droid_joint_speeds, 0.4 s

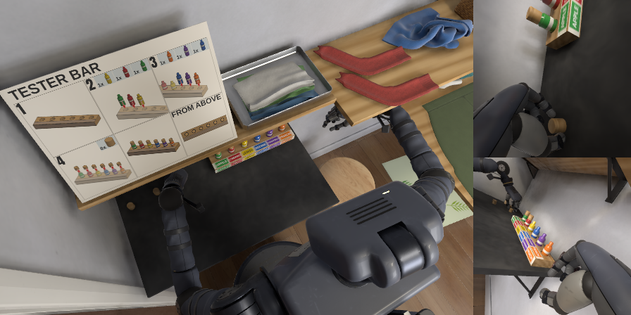R joints 1 52 6 81 118 -74 -73, 469 -386 73, 16 50 -85, 52 69 50, 10, tips 15 29 124, 15 65 125, 6 43 74, -10 40 66, -21 39 60. L joints 13 21 -10 106 26 -70 -39, 561 236 21, 31 29 -91, -68 73 0, 16, tips 16 -26 125, 15 -69 125, 7 -43 74, -10 -40 66, -22 -39 60. Torso joints 672. Base. Camera 98 219 1085, 38 -20 -90, -47 -88 0

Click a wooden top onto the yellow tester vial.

[0.00, 0.00, 0.00, 0.00, 0.00, 0.00, 0.00, 0.89, 0.000, 0.000, 0.000, 0.000, 0.000, 0.000, 0.000, 0.000, 0.000, 0.000, 0.000, 0.000, 0.000, 0.000, 0.000, 0.01, 0.00, 0.00, -0.01, 0.01, -0.01, 0.00, 0.94, -0.001, -0.016, 0.000, 0.000, 0.013, 0.000, 0.000, 0.000, 0.000, 0.000, 0.000, 0.000, 0.000, 0.000, 0.000, 0.000, 0.000, 0.000, 0.000]
